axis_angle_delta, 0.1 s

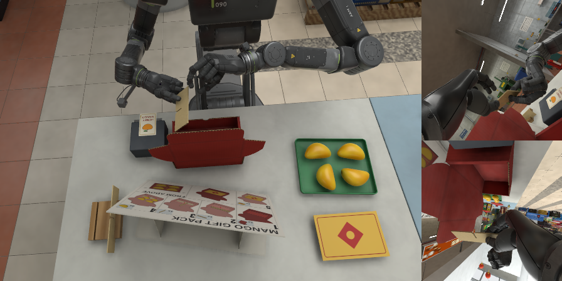R 370 -191 239, 64 57 52, 1 67 -74, 0, tips 15 39 124, 24 51 126, 6 53 125, -10 43 55, -22 42 51. L 363 -136 286, 48 -72 -51, 16 64 -75, 23, tips 15 -28 124, 23 -66 125, 6 -66 125, -10 -40 66, -22 -39 60. Base. Camera 799 -111 894, -40 0 -92, 8 100 -3

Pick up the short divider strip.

right position: 0.0 0.0 0.0; thumb: 0.3 1.5 -0.5; index: -0.2 -0.8 -0.4; middle: 0.0 -0.6 -0.3; ring: 0.0 0.0 0.0; little: 0.0 0.0 0.0
left position: 1.0 -1.6 -1.3; rotation: -0.64 -0.47 -0.61 2.0; thumb: 0.0 0.0 0.0; index: 0.0 0.0 0.0; middle: 0.0 0.0 0.0; ring: 0.0 0.0 0.0; little: 0.0 0.1 -0.1
base: 0.0 0.0 0.0
